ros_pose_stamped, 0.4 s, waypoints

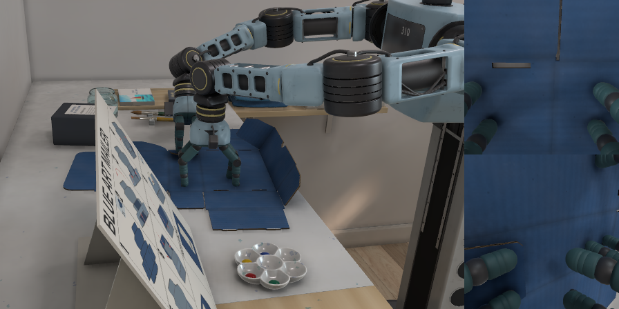R 580 -7 26, 0 56 -83, -1 83 56, 32, tips 19 -24 109, 19 24 109, -19 24 109, -19 -24 109. L 538 98 16, 0 -1 -100, 100 0 0, 92, tips 19 51 131, 19 -58 130, -19 -48 131, -19 50 131. Base. Camera 623 1107 486, -12 -92 -38, -99 11 5
right_pose: {position: {x: 0.5796, y: -0.0070, z: 0.0259}, orientation: {x: -0.004, y: 0.956, z: 0.292, w: 0.001}}
right_gripper: {position: 0.0324}
right_thumb: {thumb_x: 0.0185, thumb_y: -0.0244, thumb_z: 0.1090}
right_index: {index_x: 0.0186, index_y: 0.0243, index_z: 0.1091}
right_middle: {middle_x: -0.0186, middle_y: 0.0242, middle_z: 0.1090}
right_ring: {ring_x: -0.0186, ring_y: -0.0242, ring_z: 0.1092}
left_pose: {position: {x: 0.5384, y: 0.0979, z: 0.0159}, orientation: {x: 0.709, y: 0.706, z: -0.002, w: 0.005}}
left_gripper: {position: 0.0920}
left_thumb: {thumb_x: 0.0188, thumb_y: 0.0506, thumb_z: 0.1309}
left_index: {index_x: 0.0186, index_y: -0.0576, index_z: 0.1302}
left_middle: {middle_x: -0.0186, middle_y: -0.0483, middle_z: 0.1305}
left_ring: {ring_x: -0.0186, ring_y: 0.0504, ring_z: 0.1312}
base: {forward: 0.0000, left: 0.0000, turn_left: 0.000}

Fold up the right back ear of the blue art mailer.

right_pose: {position: {x: 0.5815, y: -0.0315, z: 0.0600}, orientation: {x: -0.003, y: 0.956, z: 0.293, w: 0.001}}
right_gripper: {position: 0.0335}
right_thumb: {thumb_x: 0.0185, thumb_y: -0.0249, thumb_z: 0.1092}
right_index: {index_x: 0.0186, index_y: 0.0254, index_z: 0.1096}
right_middle: {middle_x: -0.0186, middle_y: 0.0254, middle_z: 0.1095}
right_ring: {ring_x: -0.0186, ring_y: -0.0254, ring_z: 0.1097}
left_pose: {position: {x: 0.5388, y: 0.0989, z: -0.0006}, orientation: {x: 0.706, y: 0.708, z: -0.002, w: 0.000}}
left_gripper: {position: 0.0733}
left_thumb: {thumb_x: 0.0178, thumb_y: 0.0506, thumb_z: 0.1309}
left_index: {index_x: 0.0186, index_y: -0.0485, index_z: 0.1315}
left_middle: {middle_x: -0.0186, middle_y: -0.0488, middle_z: 0.1316}
left_ring: {ring_x: -0.0186, ring_y: 0.0515, ring_z: 0.1314}
base: {forward: 0.0001, left: 0.0001, turn_left: 0.000}
